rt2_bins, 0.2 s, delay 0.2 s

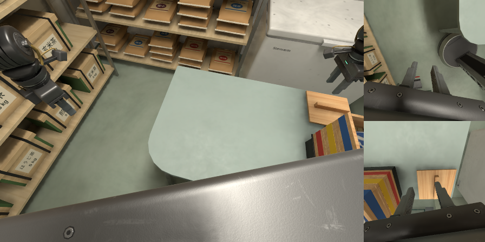R 424 -640 213, -6 -13 -99, 97 -25 -2, 46. L 460 280 261, 0 -1 -100, -76 -64 0, 31. Camera 115 -12 687, 48 -9 -87, -18 -98 0

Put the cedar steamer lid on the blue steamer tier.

0 128 110 117 124 128 122 149 128 128 128 128 128 128 183
